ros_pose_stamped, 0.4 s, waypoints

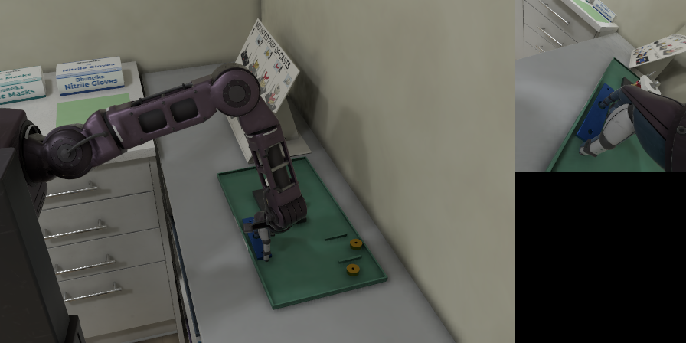R 146 -506 21, -2 11 -99, 99 17 0, 48, tips 13 -2 105, 13 80 106, 6 36 62, -9 34 55, -18 33 50. Base. Camera -825 -430 903, 82 -6 -57, -9 -100 -3
pose: {position: {x: 0.1462, y: -0.5058, z: 0.0209}, orientation: {x: -0.645, y: -0.762, z: -0.036, w: 0.040}}
gripper: {position: 0.0475}
thumb: {thumb_x: 0.0131, thumb_y: -0.0020, thumb_z: 0.1047}
index: {index_x: 0.0127, index_y: 0.0801, index_z: 0.1057}
middle: {middle_x: 0.0056, middle_y: 0.0362, middle_z: 0.0620}
ring: {ring_x: -0.0086, ring_y: 0.0338, ring_z: 0.0554}
little: {little_x: -0.0180, little_y: 0.0328, little_z: 0.0503}
base: {forward: 0.0000, left: 0.0000, turn_left: 0.000}

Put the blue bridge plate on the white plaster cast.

pose: {position: {x: 0.1461, y: -0.5051, z: 0.0161}, orientation: {x: -0.645, y: -0.762, z: -0.035, w: 0.040}}
gripper: {position: 0.0393}
thumb: {thumb_x: 0.0131, thumb_y: 0.0045, thumb_z: 0.1046}
index: {index_x: 0.0127, index_y: 0.0747, index_z: 0.1057}
middle: {middle_x: 0.0056, middle_y: 0.0362, middle_z: 0.0616}
ring: {ring_x: -0.0086, ring_y: 0.0338, ring_z: 0.0556}
little: {little_x: -0.0173, little_y: 0.0331, little_z: 0.0502}
base: {forward: 0.0000, left: -0.0002, turn_left: 0.000}
